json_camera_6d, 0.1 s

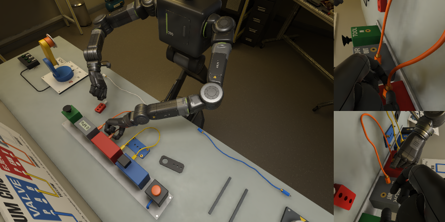R -376 -66 890, -44 86 27, 77 52 -38, 15, tips 18 26 107, 17 68 108, 6 43 74, -10 40 66, -21 39 59. L -275 130 827, -46 86 19, 79 50 -36, 2, tips 19 -36 106, 18 -60 108, 7 -45 63, -10 -43 56, -22 -42 51. Base. Camera 796, -1 -57 -82
{"right": {"position": [-0.376, -0.066, 0.890], "rotation": [0.463, -0.045, 0.885, 0.770, 0.516, -0.377], "gripper": 0.015, "thumb": [0.018, 0.026, 0.107], "index": [0.017, 0.068, 0.108], "middle": [0.006, 0.043, 0.074], "ring": [-0.010, 0.040, 0.066], "little": [-0.021, 0.039, 0.059]}, "left": {"position": [-0.275, 0.130, 0.827], "rotation": [0.409, 0.016, 0.912, 0.786, 0.502, -0.361], "gripper": 0.002, "thumb": [0.019, -0.036, 0.106], "index": [0.018, -0.060, 0.108], "middle": [0.007, -0.045, 0.063], "ring": [-0.010, -0.043, 0.056], "little": [-0.022, -0.042, 0.051]}, "base": [0.000, 0.000, 0.000]}

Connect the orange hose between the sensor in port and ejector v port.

{"right": {"position": [-0.376, -0.065, 0.890], "rotation": [0.463, -0.046, 0.885, 0.770, 0.516, -0.376], "gripper": 0.015, "thumb": [0.018, 0.026, 0.107], "index": [0.017, 0.069, 0.108], "middle": [0.006, 0.043, 0.074], "ring": [-0.010, 0.040, 0.066], "little": [-0.021, 0.038, 0.059]}, "left": {"position": [-0.276, 0.139, 0.820], "rotation": [0.403, 0.015, 0.915, 0.793, 0.494, -0.357], "gripper": 0.000, "thumb": [0.021, -0.058, 0.091], "index": [0.023, -0.037, 0.092], "middle": [0.007, -0.045, 0.063], "ring": [-0.010, -0.043, 0.056], "little": [-0.022, -0.042, 0.051]}, "base": [0.000, 0.000, 0.000]}
